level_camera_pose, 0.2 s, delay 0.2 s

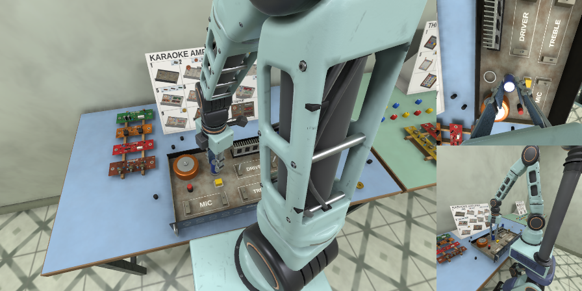R -11 570 346, 0 100 0, 60 0 -80, 28. Base. Camera 644, 0 81 59, 100 0 0
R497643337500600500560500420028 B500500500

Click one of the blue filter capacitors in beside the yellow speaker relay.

R497645337500600500560500420000
